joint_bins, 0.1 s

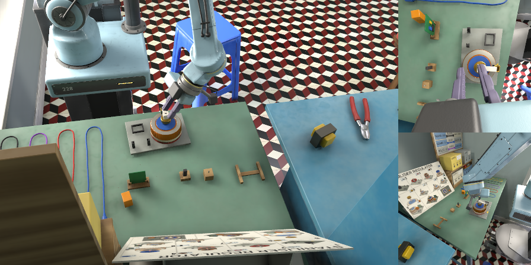R joints -77 46 -40 113 -17 52 104, 405 249 127, 16 -53 -84, -95 -31 1, 23. Torso joints 530. Base. Camera 1067 154 875, -61 17 -78, 20 98 5

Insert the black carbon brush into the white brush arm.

142 122 139 129 128 109 109 65 128 128 128 128
